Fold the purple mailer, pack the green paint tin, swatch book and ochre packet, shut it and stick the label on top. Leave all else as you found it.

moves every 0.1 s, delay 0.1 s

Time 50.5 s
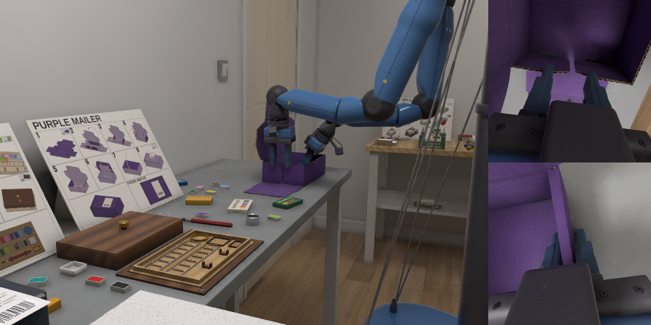C510 R559579671453585524545499589018e666518651 L535567618507599514588501453042e599513568

R503514502505500498500
R503515502
hold
R503516502
R503518502
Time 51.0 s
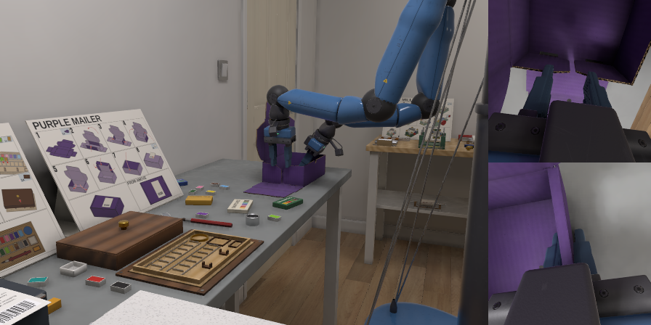C510 R559580671454585526545496589015e665518651 L535567618506599514588501453042e599513569

R503519502
R503521502
R502523503
R502525503
R502526503
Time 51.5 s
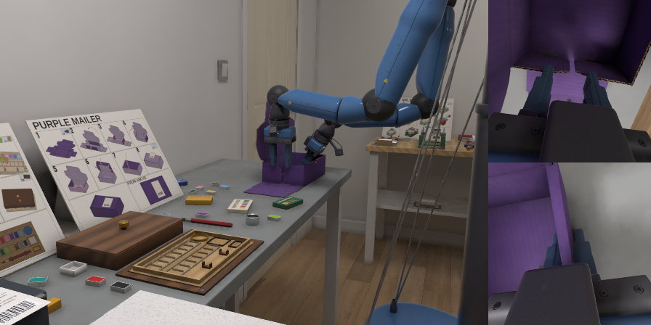C510 R560581671456586525545497589014e664518651 L535567618506599514588501453042e599513569

R502528503
R502529504
R497502502500500500500 L496502502500500499500
hold
L497503501
